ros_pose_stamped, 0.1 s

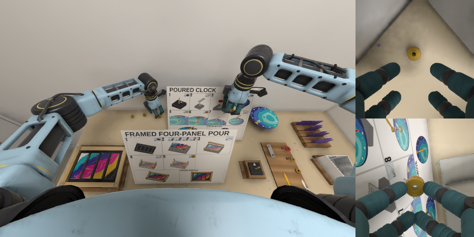R 438 -220 230, 0 0 -100, -99 16 0, 15, tips 19 -15 131, 19 17 130, -19 6 128, -19 -6 127. L 532 131 71, -1 0 -100, -72 -69 1, 32, tips 18 24 131, 19 -24 131, -19 -24 131, -19 24 131. Base. Head 0 57. Camera 124 -1 646, 54 0 -84, 0 -100 0
right_pose: {position: {x: 0.4380, y: -0.2204, z: 0.2303}, orientation: {x: -0.646, y: 0.763, z: -0.001, w: 0.000}}
right_gripper: {position: 0.0155}
right_thumb: {thumb_x: 0.0185, thumb_y: -0.0151, thumb_z: 0.1305}
right_index: {index_x: 0.0186, index_y: 0.0165, index_z: 0.1304}
right_middle: {middle_x: -0.0186, middle_y: 0.0061, middle_z: 0.1276}
right_ring: {ring_x: -0.0186, ring_y: -0.0062, ring_z: 0.1275}
left_pose: {position: {x: 0.5321, y: 0.1311, z: 0.0708}, orientation: {x: 0.920, y: -0.393, z: -0.005, w: 0.004}}
left_gripper: {position: 0.0318}
left_thumb: {thumb_x: 0.0184, thumb_y: 0.0243, thumb_z: 0.1314}
left_index: {index_x: 0.0186, index_y: -0.0237, index_z: 0.1314}
left_middle: {middle_x: -0.0186, middle_y: -0.0240, middle_z: 0.1313}
left_ring: {ring_x: -0.0186, ring_y: 0.0242, ring_z: 0.1309}
base: {forward: 0.0000, left: 0.0000, turn_left: 0.000}
head: {pan: 0.001, tilt: 1.001}

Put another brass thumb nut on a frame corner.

right_pose: {position: {x: 0.4379, y: -0.2204, z: 0.2304}, orientation: {x: -0.646, y: 0.763, z: -0.001, w: 0.000}}
right_gripper: {position: 0.0005}
right_thumb: {thumb_x: 0.0185, thumb_y: -0.0047, thumb_z: 0.1273}
right_index: {index_x: 0.0186, index_y: 0.0016, index_z: 0.1245}
right_middle: {middle_x: -0.0186, middle_y: 0.0004, middle_z: 0.1251}
right_ring: {ring_x: -0.0186, ring_y: -0.0006, ring_z: 0.1250}
left_pose: {position: {x: 0.5333, y: 0.1305, z: 0.0652}, orientation: {x: 0.920, y: -0.392, z: 0.000, w: 0.003}}
left_index: {index_x: 0.0186, index_y: -0.0238, index_z: 0.1313}
left_middle: {middle_x: -0.0186, middle_y: -0.0241, middle_z: 0.1313}
left_ring: {ring_x: -0.0186, ring_y: 0.0243, ring_z: 0.1309}
head: {pan: 0.004, tilt: 1.000}
